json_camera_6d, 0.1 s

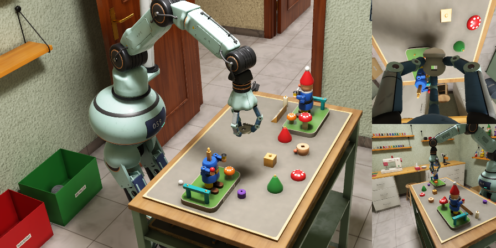R 194 15 1717, 10 85 51, 41 43 -80, 42, tips 0 -29 146, 26 14 146, -25 14 146. Base. Camera 1126, -9 -85 -52
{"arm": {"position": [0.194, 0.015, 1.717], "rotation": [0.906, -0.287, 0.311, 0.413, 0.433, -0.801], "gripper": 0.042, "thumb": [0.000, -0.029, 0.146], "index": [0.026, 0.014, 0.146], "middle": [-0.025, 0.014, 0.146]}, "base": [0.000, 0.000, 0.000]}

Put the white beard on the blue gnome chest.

{"arm": {"position": [0.167, 0.016, 1.698], "rotation": [0.993, -0.115, 0.012, 0.069, 0.505, -0.860], "gripper": 0.028, "thumb": [0.000, -0.018, 0.143], "index": [0.012, 0.007, 0.141], "middle": [-0.012, 0.007, 0.141]}, "base": [0.000, 0.000, 0.000]}
